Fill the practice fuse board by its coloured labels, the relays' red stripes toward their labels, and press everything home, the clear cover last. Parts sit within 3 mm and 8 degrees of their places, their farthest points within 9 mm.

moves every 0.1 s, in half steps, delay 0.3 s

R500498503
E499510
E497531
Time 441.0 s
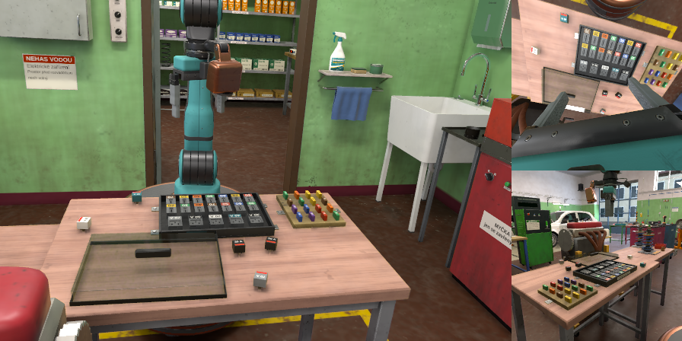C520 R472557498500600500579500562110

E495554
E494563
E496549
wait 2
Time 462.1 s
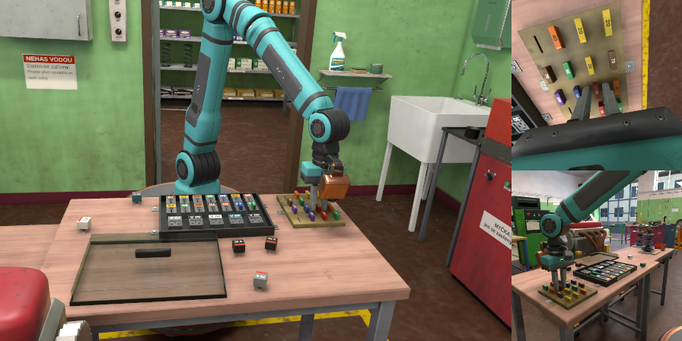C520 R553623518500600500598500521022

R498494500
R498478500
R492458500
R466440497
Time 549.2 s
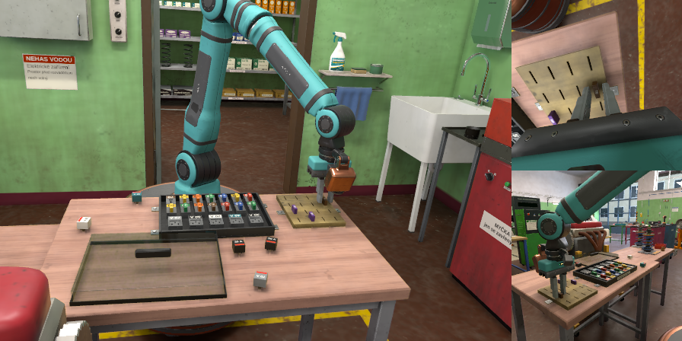C520 R559623530500600500598500520007

R498468500
R480448498
R450434494
R415438489
R385452483
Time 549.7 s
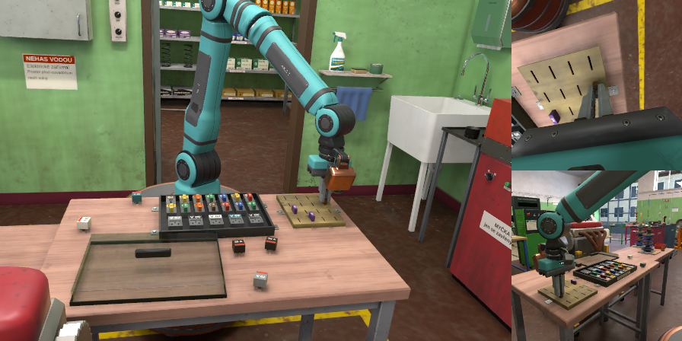C520 R559621530500600500598500520007

R369472482
R361486480
R357494479
R357498479
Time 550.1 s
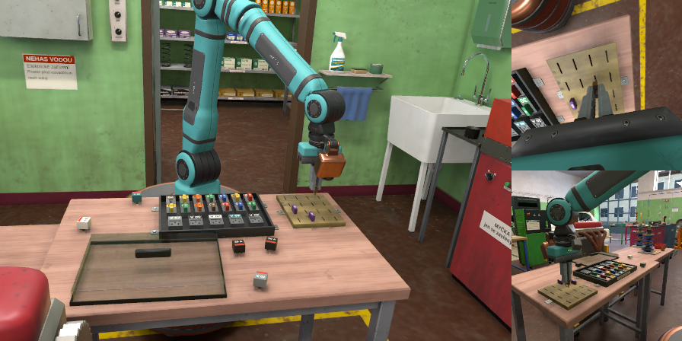C520 R546612528501600500598499520007

R355498479
R355498479
R355498481
R357498481
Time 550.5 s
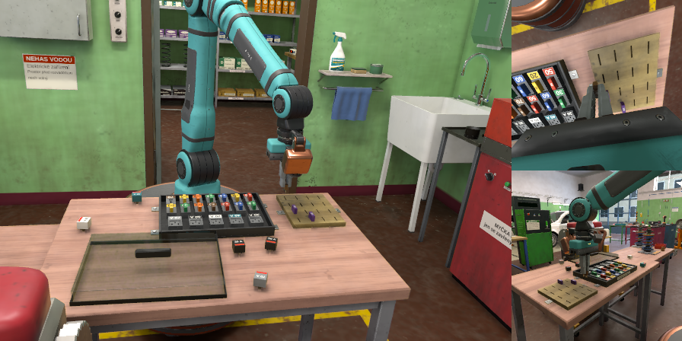C520 R524611525501600500598499520007

R357498481
R357498479
R355498479
R355500479
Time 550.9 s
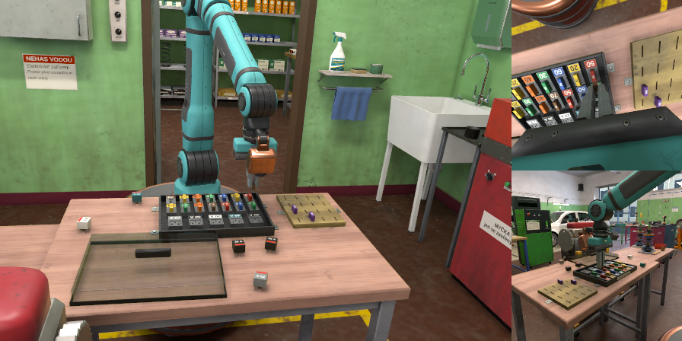C520 R502611521501600500598499520007

R355500481
R355502481
R363508481
R377516483
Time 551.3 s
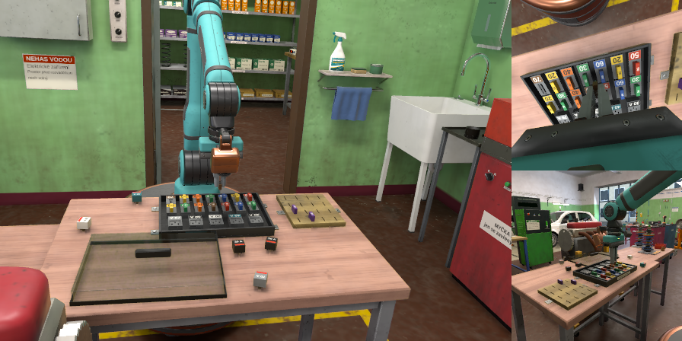C520 R479611518501600500598499520007

R405524487
R440532492
R470530496
R488520500
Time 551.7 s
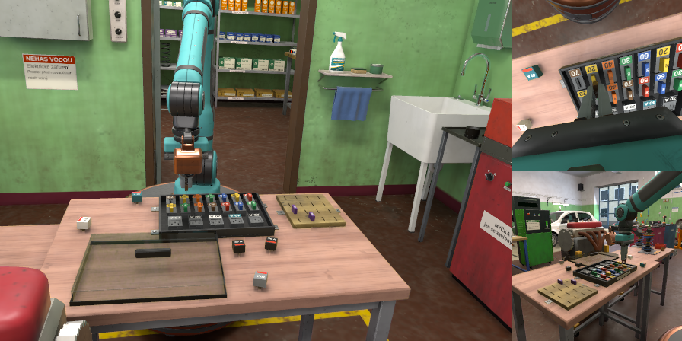C520 R458613515501600500598499520007

hold
R500500502
hold
hold
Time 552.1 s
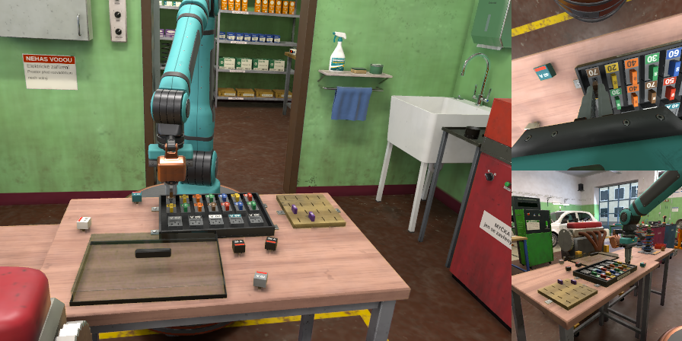C520 R453617514500600500598500520007

hold
hold
R502498502
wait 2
R500504502
R500512502
R500518502
R502520502
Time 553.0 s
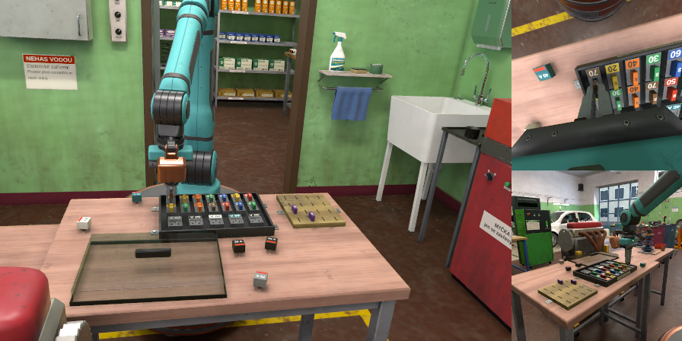C520 R453617514500600500598500520007

R502518500
R502516500
R501520504
R500522508
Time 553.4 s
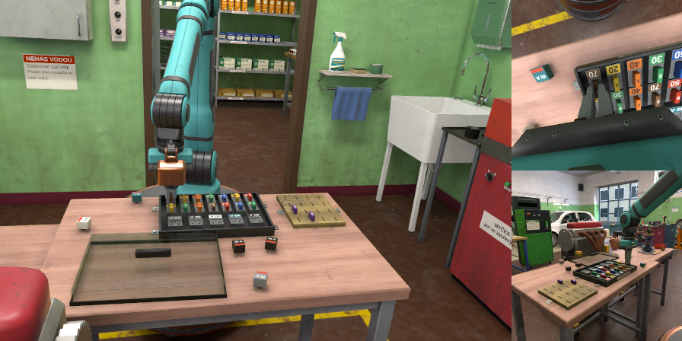C520 R453620514500600500598500520007

R500528508
R501530506
R501518504
R501504504
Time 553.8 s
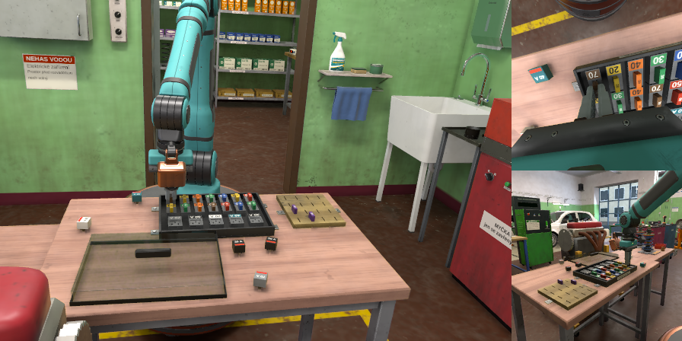C520 R453620514500600499598500520007

R502498502
R502496502
hold
hold
